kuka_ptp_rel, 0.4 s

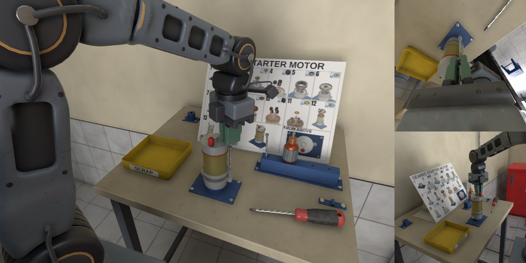R joints 28 6 108 0 66 -167, 405 -185 169, -1 0 -100, -65 -76 1, 7. Torso joints 408. Base. Camera -63 -289 471, 80 32 -51, 34 -94 -6

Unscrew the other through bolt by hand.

PTP_REL {A1 0.02, A2 0.01, A3 -0.02, A4 0.05, A5 0.04, A6 7.15}
GRIP(17.3)
